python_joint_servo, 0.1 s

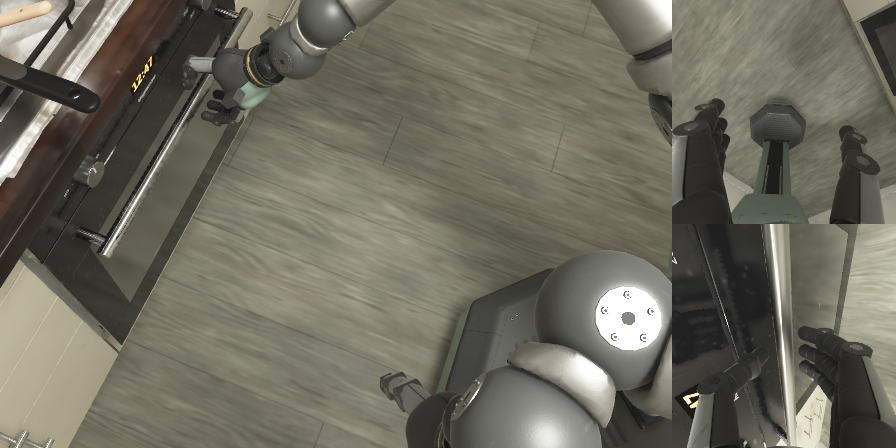R joints -34 121 -1 97 -32 -17 -22, 578 -652 721, 50 -43 -75, -54 52 -66, 34, tips 0 -27 145, 23 25 146, 0 25 146, -23 25 146. L joints 143 -13 -135 60 -74 72 -119, 560 -22 998, 0 0 -100, 0 -100 0, 126, tips 0 76 145, 23 -74 147, 0 -74 147, -23 -74 147. Torso joints 482. Camera 692 -46 1578, -23 -34 -91, -91 40 8
right.servo_j([-0.585, 2.114, -0.020, 1.694, -0.557, -0.301, -0.377])
right.gripper.move(0.034)
right.move_thumb(0.000, -0.027, 0.145)
right.move_index(0.023, 0.025, 0.146)
right.move_middle(0.000, 0.025, 0.146)
right.move_ring(-0.023, 0.025, 0.146)
left.servo_j([2.502, -0.220, -2.351, 1.054, -1.291, 1.250, -2.081])
left.gripper.move(0.126)
left.move_thumb(0.000, 0.076, 0.145)
left.move_index(0.023, -0.074, 0.147)
left.move_middle(0.000, -0.074, 0.147)
left.move_ring(-0.023, -0.074, 0.147)
torso.move(0.482)

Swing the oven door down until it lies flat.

right.servo_j([-0.694, 2.117, 0.029, 1.622, -0.506, -0.291, -0.388])
right.gripper.move(0.027)
right.move_thumb(0.000, -0.023, 0.145)
right.move_index(0.023, 0.021, 0.146)
right.move_middle(0.000, 0.021, 0.146)
right.move_ring(-0.023, 0.021, 0.146)
left.servo_j([2.502, -0.218, -2.349, 1.056, -1.292, 1.249, -2.081])
